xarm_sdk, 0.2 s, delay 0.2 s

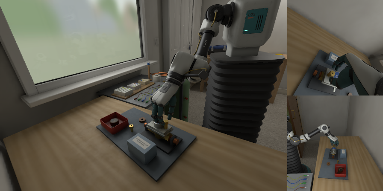R 538 -392 122, 0 0 -100, 78 -62 0, 27, tips 15 26 125, 24 68 126, 7 68 126, -10 41 63, -22 40 57. Base. Camera 962 -325 412, -87 -30 -40, -29 95 -8
arm.set_servo_cartesian([538.5, -391.7, 121.7, 180.0, 0.3, 51.7])
arm.set_gripper_position(241)
arm.move_thumb(14.8, 26.0, 124.6)
arm.move_index(24.1, 68.3, 125.7)
arm.move_middle(6.8, 68.3, 125.5)
arm.move_ring(-9.9, 40.8, 62.6)
arm.move_little(-21.5, 39.6, 57.5)
base.move(0.0, 0.0, 0.0)

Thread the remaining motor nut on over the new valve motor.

arm.set_servo_cartesian([526.7, -449.4, 136.8, 180.0, -0.2, 65.3])
arm.set_gripper_position(270)
arm.move_thumb(15.2, 24.6, 124.7)
arm.move_index(24.1, 69.5, 125.7)
arm.move_middle(6.8, 69.7, 125.0)
arm.move_ring(-9.9, 40.8, 66.0)
arm.move_little(-21.5, 39.6, 59.5)
base.move(0.1, -0.1, 0.0)
